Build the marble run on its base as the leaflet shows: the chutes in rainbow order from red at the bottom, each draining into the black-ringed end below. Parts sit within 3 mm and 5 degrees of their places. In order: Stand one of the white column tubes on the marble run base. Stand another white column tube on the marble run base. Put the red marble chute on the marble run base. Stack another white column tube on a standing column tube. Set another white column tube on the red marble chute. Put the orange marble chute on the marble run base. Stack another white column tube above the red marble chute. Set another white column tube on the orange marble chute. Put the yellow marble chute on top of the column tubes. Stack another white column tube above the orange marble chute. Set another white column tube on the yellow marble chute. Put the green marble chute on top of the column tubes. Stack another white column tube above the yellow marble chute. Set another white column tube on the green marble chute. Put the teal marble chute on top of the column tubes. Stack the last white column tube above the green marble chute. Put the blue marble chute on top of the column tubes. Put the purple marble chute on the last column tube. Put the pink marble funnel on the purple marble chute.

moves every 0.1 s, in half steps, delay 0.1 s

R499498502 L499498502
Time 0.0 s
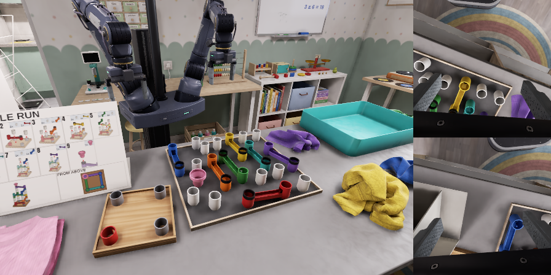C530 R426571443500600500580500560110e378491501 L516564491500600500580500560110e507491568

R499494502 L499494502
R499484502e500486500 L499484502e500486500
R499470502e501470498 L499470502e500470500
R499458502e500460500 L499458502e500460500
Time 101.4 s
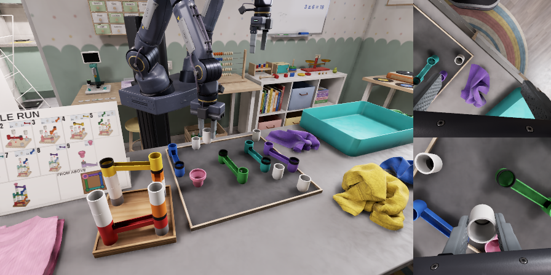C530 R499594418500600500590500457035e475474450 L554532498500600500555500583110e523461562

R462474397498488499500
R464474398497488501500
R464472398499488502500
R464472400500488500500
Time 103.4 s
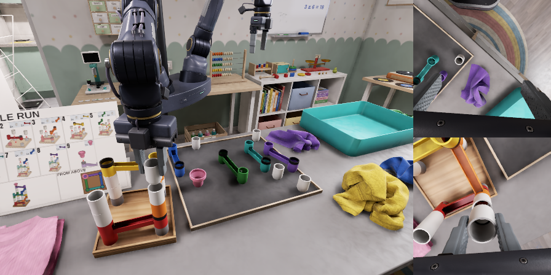C530 R470575344500600500599500486035e458500415 L554532498500600500555500583110e523461563

R504498495
hold
R505498493
hold
hold
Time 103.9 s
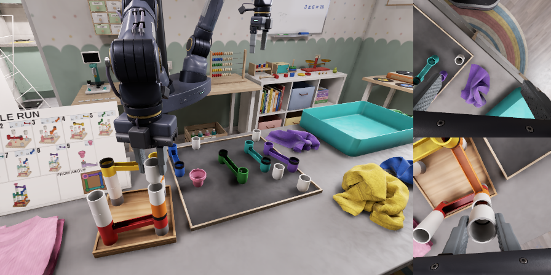C530 R470574344500600500599500486035e458500415 L554532498500600500555500583110e523461563

R502516494
R502528494
R504528495
R504522495
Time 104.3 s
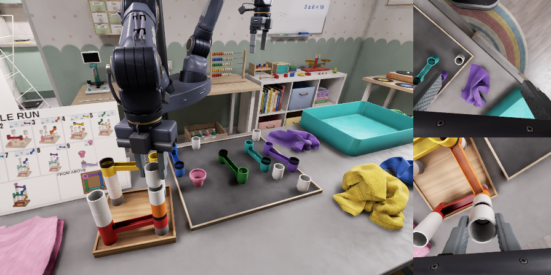C530 R470578344500600500599500486035e458501415 L554532498500600500555500583110e523461563

R503518497
R502514494
R502510494
hold
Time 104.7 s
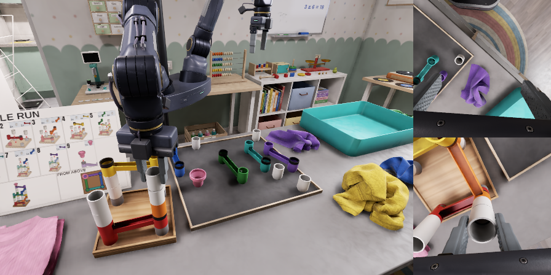C530 R470581344500600500599500486035e459503414 L554532498500600500555500583110e523461563

hold
R504502495
hold
hold
hold
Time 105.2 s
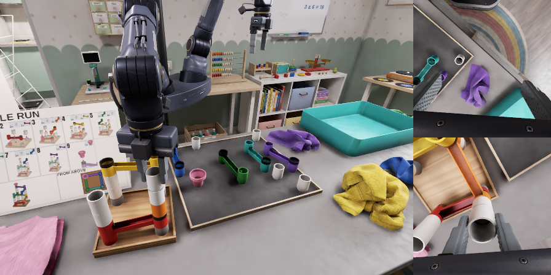C530 R470581344500600500599500486035e459502414 L554532498500600500555500583110e523461562

R504502495
hold
hold
hold
R504502495500500500513
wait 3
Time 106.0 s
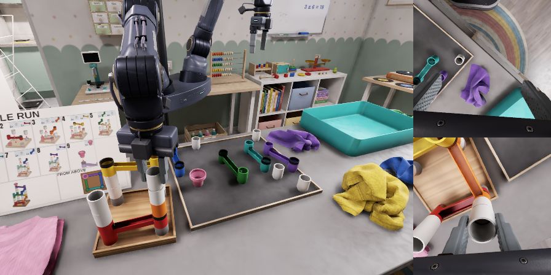C530 R470581344500600500599500486044e459502414 L554532498500600500555500583110e523461562

R504494495
R502474494
R506452496
R523436506499498502500
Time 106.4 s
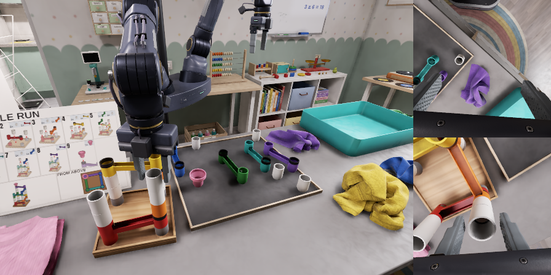C530 R470579344500600500599500486048e458501415 L554532498500600500555500583110e523461563

R546440521497496501504
R568480535496496501500
R584522543493494502500
R591540548493492502500
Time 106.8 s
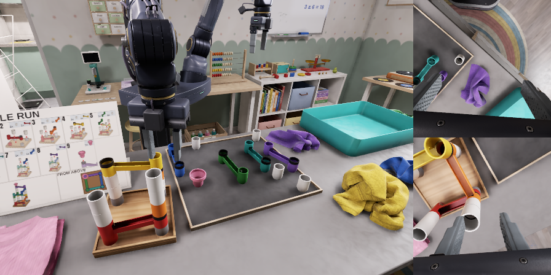C530 R478568349500600498599500488048e461494420 L554532498500600500555500583110e523461563

R591540548493494502500
R589540547493494502500
R593542548494492500500
R591542548494492500500
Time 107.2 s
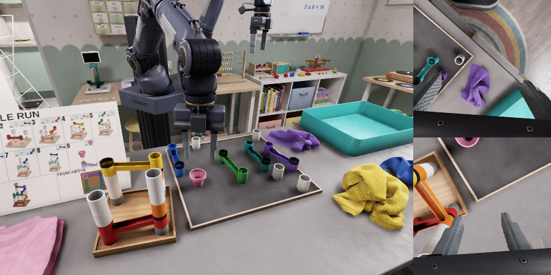C530 R498577361499600492600500493052e471491427 L554532498500600500555500583110e523461562

R591542548494492500500
R593542548493494502500
R591540548491494501500
R591540548492492499500
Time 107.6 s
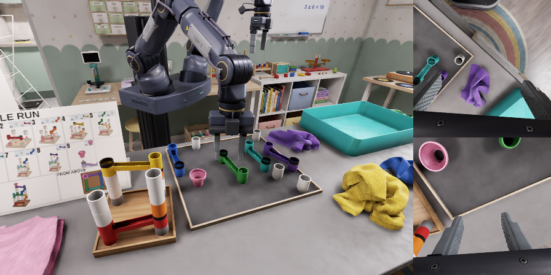C530 R517586373499599487600501499052e482494433 L554532498500600500555500583110e523461563

R591540548494492500500
R592542546494494500500
R596542547492494499500
R594542546492492499500
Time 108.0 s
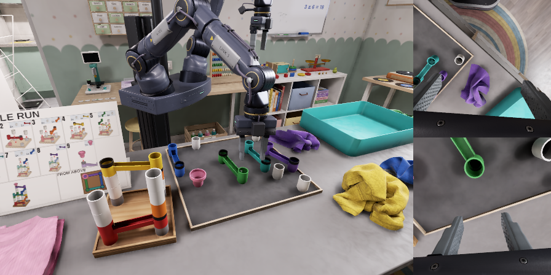C530 R536594384500598482600501504052e494500440 L554532498500600500555500583110e523461563

R592542546492492499500
R594544546492492499500
R591542543494494498500
R563542525496496499500
